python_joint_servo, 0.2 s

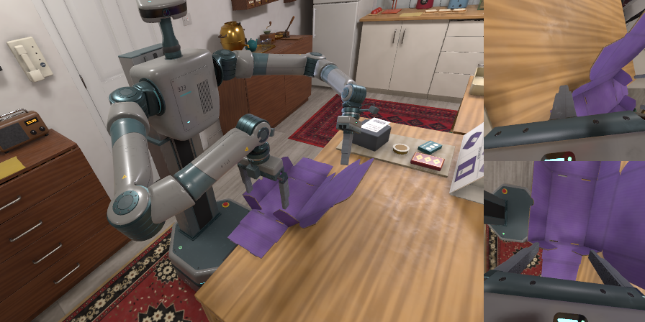R joints 73 37 -70 118 83 -98 -12, 524 -117 908, 0 11 -99, 100 0 0, 128. L joints 74 54 -82 98 101 -55 32, 649 224 865, 17 -58 -80, -13 -82 56, 0. Torso joints 667. Base. Camera 897 -593 1488, -56 59 -58, 78 61 -13
right.servo_j([1.266, 0.643, -1.225, 2.059, 1.449, -1.707, -0.206])
right.gripper.move(0.128)
left.servo_j([1.284, 0.944, -1.438, 1.712, 1.755, -0.960, 0.558])
left.gripper.move(0.000)
torso.move(0.667)
base.move(0.000, 0.000, 0.000)

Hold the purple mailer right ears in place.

right.servo_j([1.240, 0.660, -1.236, 2.056, 1.422, -1.687, -0.230])
